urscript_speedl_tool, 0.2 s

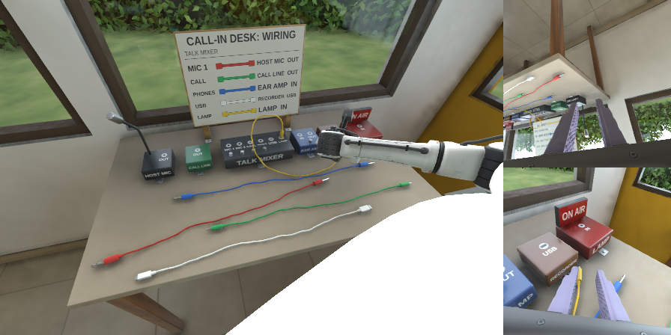R 339 481 557, 56 57 61, 74 0 -68, 32. L -490 339 17, 13 57 81, -99 0 16, 32. Base. Head -33 46. Camera 534, 0 72 69, 100 0 0

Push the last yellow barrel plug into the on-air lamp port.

speedl(in_tool([-0.019, -0.031, -0.026, -0.17, -0.04, 0.09]), a=5) # right
rq_move(191) # right
speedl(in_tool([0.000, 0.000, 0.000, 0.00, 0.00, 0.00]), a=5) # left
rq_move(191) # left
set_base([0.000, 0.000, 0.00])
set_head([0.00, 0.00])
